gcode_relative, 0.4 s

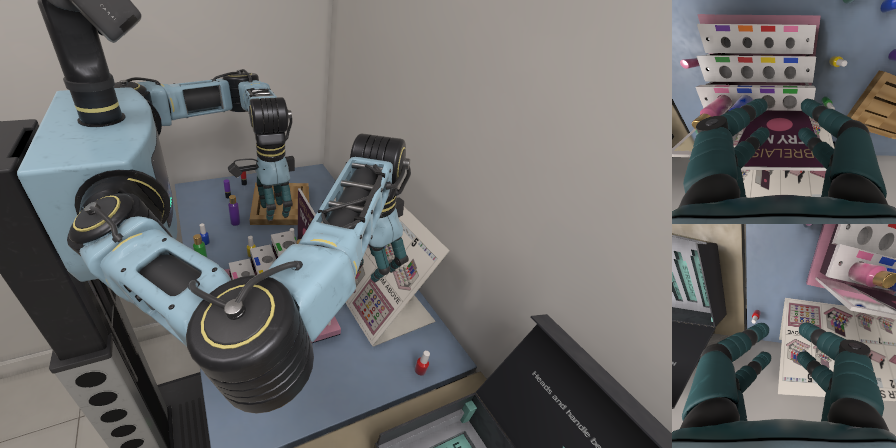R 452 -271 309, 15 3 -99, -20 98 0, 30, tips 19 -23 131, 19 23 131, -19 23 131, -19 -23 131. L 338 8 267, 2 -1 -100, 0 100 -1, 34, tips 19 25 131, 19 -25 131, -19 -25 131, -19 25 131. Base. Camera 169 -678 767, 34 71 -61, 92 -38 7

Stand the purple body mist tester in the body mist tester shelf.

T1 G91 G1 X0.0 Y0.3 Z0.1 A0.0 B0.0 C0.0 S30.1
T2 G91 G1 X10.9 Y97.6 Z-26.2 A0.0 B0.2 C-0.1 S35.5
